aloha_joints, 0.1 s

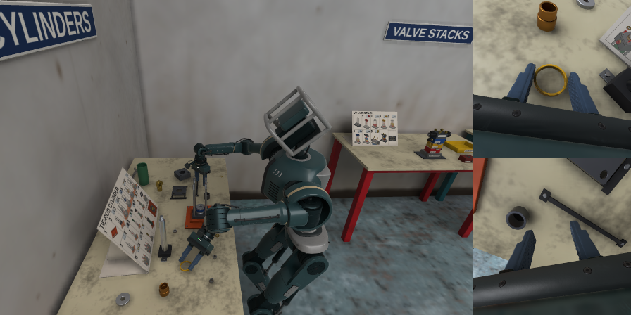R joints 38 61 -36 100 -112 99 -18, 438 -381 82, 0 0 -100, 70 -71 0, 52. L joints 89 5 -134 96 49 -95 -29, 487 149 26, 60 60 -54, 70 -71 -1, 49. Torso joints 394. Base. Camera 395 924 967, -11 -87 -48, -99 9 5
[1.547, 0.080, -2.344, 1.670, 0.860, -1.662, -0.498, 0.45, 0.665, 1.064, -0.637, 1.741, -1.946, 1.722, -0.322, 0.47, 0.394, 0.000, 0.000, 0.000]

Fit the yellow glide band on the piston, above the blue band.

[1.654, 0.113, -2.331, 1.824, 0.824, -1.655, -0.544, 0.42, 0.665, 1.064, -0.637, 1.741, -1.946, 1.721, -0.323, 0.47, 0.394, 0.000, 0.000, 0.000]
